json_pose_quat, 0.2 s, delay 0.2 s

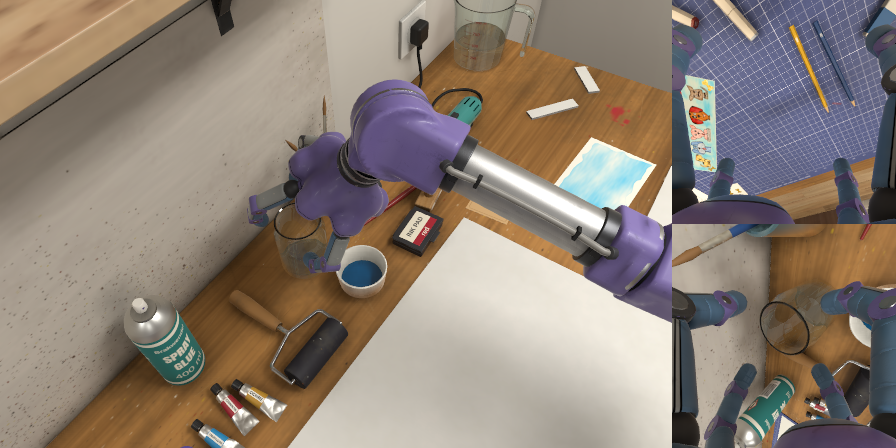R 797 -459 892, 53 -8 -84, -48 79 -38, 106, tips 0 -63 179, 62 0 179, 0 62 179, -63 0 179. L 736 258 892, 0 0 -100, 0 -100 0, 195, tips 0 110 179, 110 0 179, 0 -110 179, -110 0 179. Camera 528 -40 1508, 28 -54 -79, -93 -37 -8
{"right": {"position": [0.797, -0.459, 0.892], "rotation": [0.252, -0.300, 0.912, -0.126], "gripper": 0.106, "thumb": [0.000, -0.063, 0.179], "index": [0.062, 0.000, 0.179], "middle": [0.000, 0.062, 0.179], "ring": [-0.063, 0.000, 0.179]}, "left": {"position": [0.736, 0.258, 0.892], "rotation": [0.000, -1.000, 0.000, 0.000], "gripper": 0.195, "thumb": [0.000, 0.110, 0.179], "index": [0.110, 0.000, 0.179], "middle": [0.000, -0.110, 0.179], "ring": [-0.110, 0.000, 0.179]}}

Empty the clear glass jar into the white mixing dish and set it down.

{"right": {"position": [0.811, -0.462, 0.834], "rotation": [0.254, -0.298, 0.911, -0.130], "gripper": 0.100, "thumb": [0.000, -0.057, 0.179], "index": [0.056, 0.000, 0.179], "middle": [0.000, 0.056, 0.179], "ring": [-0.057, 0.000, 0.179]}}
